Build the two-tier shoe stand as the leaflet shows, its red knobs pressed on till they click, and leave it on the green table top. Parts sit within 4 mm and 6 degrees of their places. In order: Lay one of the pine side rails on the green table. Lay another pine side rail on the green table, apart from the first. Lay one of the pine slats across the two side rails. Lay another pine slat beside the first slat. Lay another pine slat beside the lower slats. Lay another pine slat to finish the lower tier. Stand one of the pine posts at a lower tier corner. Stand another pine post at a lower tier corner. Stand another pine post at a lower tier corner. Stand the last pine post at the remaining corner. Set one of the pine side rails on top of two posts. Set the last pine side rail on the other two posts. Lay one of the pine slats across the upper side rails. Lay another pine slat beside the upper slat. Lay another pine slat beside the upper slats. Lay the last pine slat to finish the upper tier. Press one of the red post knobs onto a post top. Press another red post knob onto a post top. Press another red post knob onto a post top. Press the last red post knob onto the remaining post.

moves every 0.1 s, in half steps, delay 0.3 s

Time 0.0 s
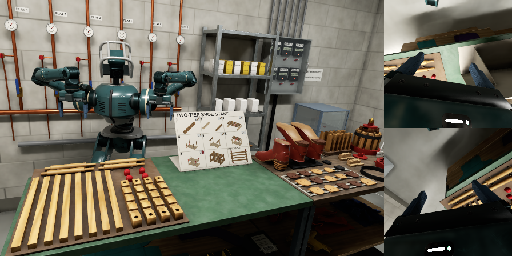C517 R360597572500600500600500498110e300555615 L467597591500600500600500500110e502548657

hold
R500496500 L500496500
R500486500e500486500 L500486500e500486500
R500472500e500470500 L500472500e500472500
R500458500e500460500 L500460500e500460500
R500450500e503456501 L500450500e498456501
R500450500e503456501 L500450500e498454501
R500454500e500456500 L500454500e500456500
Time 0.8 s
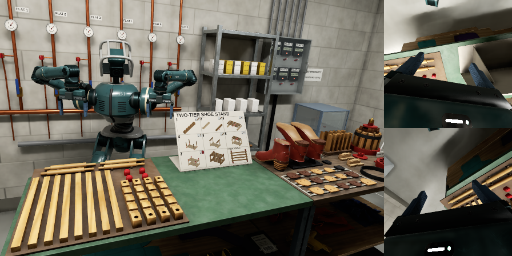C517 R360594572500600500600500498110e300552615 L467594591500600500600500500110e502546657

R500456500e500456500 L500456500e500456500
R500456500e500456500 L500456500e500456500
R500458500e500458500 L500458500e500456500
R500458500e500458500 L500458500e500458500
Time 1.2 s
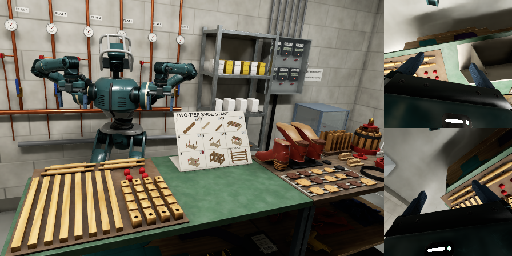C517 R360584572500600500600500498110e301543616 L467584591500600500600500500110e502536657

R500460500e500458500 L500460500e500460500
R500458500e500458500 L500458500e500458500
R500460500e500458500 L500460500e500458500
R500460500e500460500 L500460500e500458500
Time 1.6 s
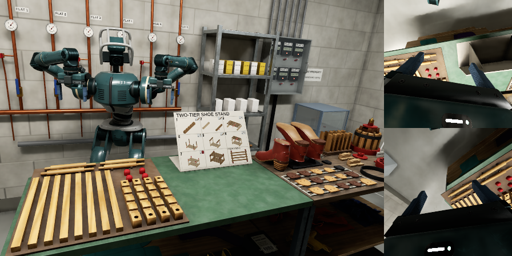C517 R360575572500600500600500498110e301534616 L467575591500600500600500500110e502527657

R500462500e500460500 L500462500e502460499
R500468500e497462499 L500468500e502462499
R500480500e497472499 L500480500e504472499
hold
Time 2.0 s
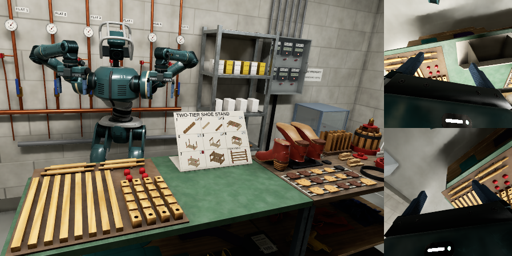C517 R360566572500600500600500498110e301525616 L467566591500600500600500500110e501518657

hold
hold
hold
hold
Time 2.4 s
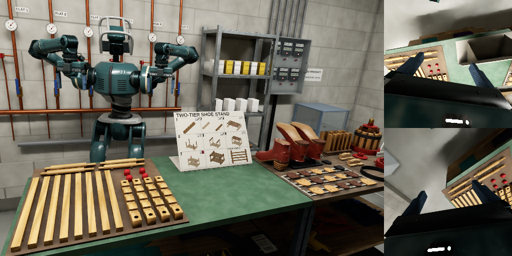C517 R360562572500600500600500498110e300519615 L467562591500600500600500500110e502513657

B501501503
B504503510
B507506519
B510509528
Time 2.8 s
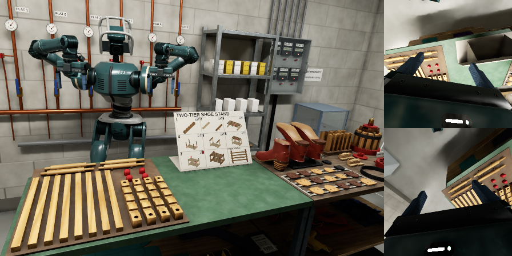C517 R360562572500600500600500498110e300519615 L467562591500600500600500500110e502513657

B513512536
B516514543
B518516551
B520519558
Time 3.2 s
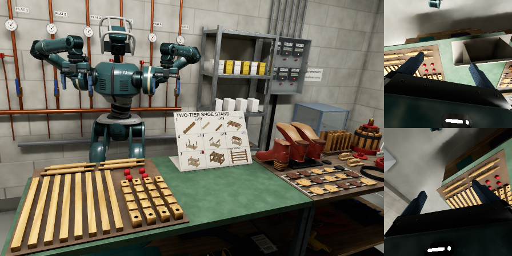C517 R370562567500600500600500505110e306519609 L476562593500600500600500506110e506513660

B522521564
B524523570
B526524575
B528526579
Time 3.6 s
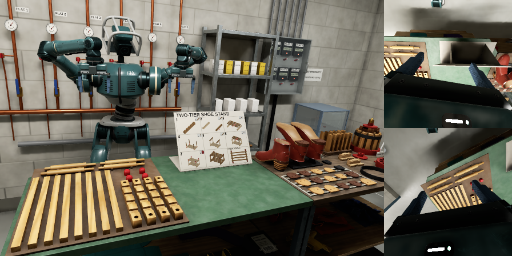C517 R396562559500600500598500520110e325519591 L497562601500600500598500521110e515513671

B529527581
B529528584
B529529586
B529529587
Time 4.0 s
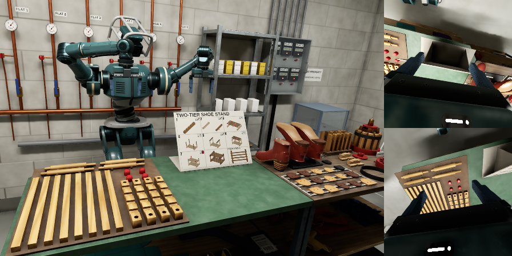C517 R435562554500600500591500541110e358519571 L524562616500600500591500542110e527513688

B529529586
B529528584
B529528582
B528527580
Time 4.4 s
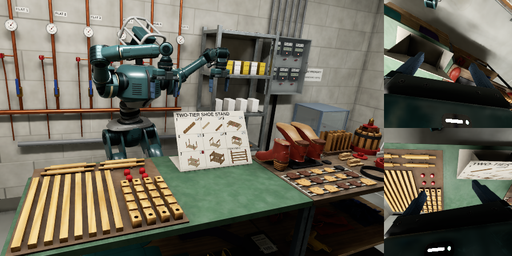C517 R480562559500600500578500562110e400519556 L550562642500600500578500563110e535513712

B526525576
B524523571
B523521566
B521520560
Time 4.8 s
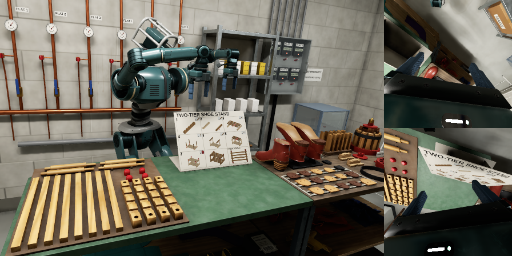C517 R515562571499600500564500577110e444519552 L567562667500600500563500578110e537513736

B519517553
B516515546
B514512538
B511510530
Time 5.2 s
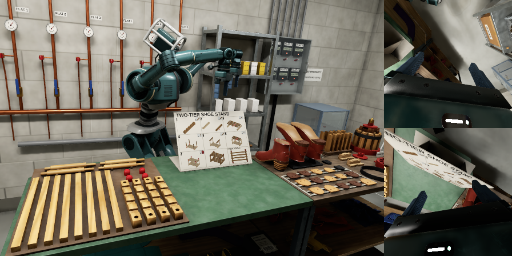C517 R548562592499600500546500589110e479519557 L578562697500600500545500590110e535513755

B508507521
B504504513
hold
hold
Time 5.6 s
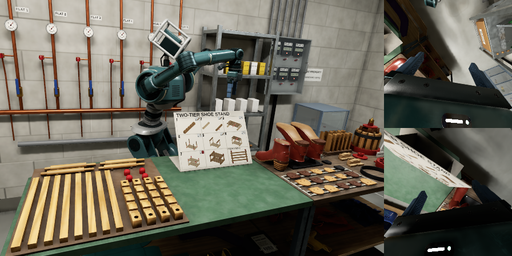C517 R562562604499600500536500593110e499519563 L581562712500600500535500594110e531513766

hold
hold
hold
R486514475500504500460
